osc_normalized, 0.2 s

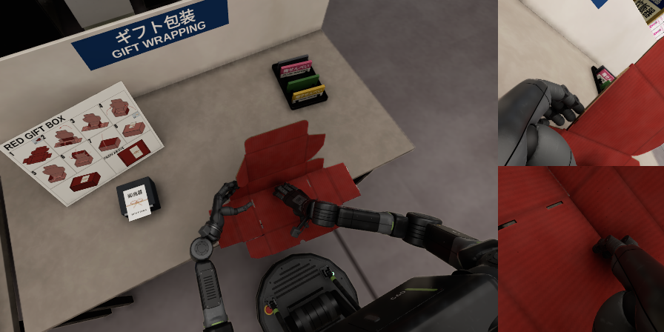R 392 -24 782, -5 -1 -100, 97 24 -5, 96, tips 15 -37 106, 21 130 107, 3 133 107, -13 130 104, -31 125 83. L 487 125 918, 1 -99 -12, -100 -2 9, 68, tips 15 -5 124, 21 -89 125, 4 -87 125, -12 -89 121, -28 -91 109. Base. Camera 233 237 1818, 34 -18 -92, -44 -90 1

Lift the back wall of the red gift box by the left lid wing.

[-0.003, 0.000, 0.001, 0.000, 0.000, 0.000, -1.00, 0.000, 0.000, 0.000, 0.000, 0.000, 0.000, 0.003, -0.011, 0.008, 0.000, 0.000, 0.000, 0.000, 0.000, 0.000, -0.188, 0.012, -0.046, 0.047, -0.302, -0.069, -0.38, 0.000, 0.000, 0.000, -0.001, 0.008, -0.002, 0.000, -0.012, 0.001, 0.000, 0.000, 0.000, 0.000, 0.000, 0.000, 0.000, 0.000, 0.000]
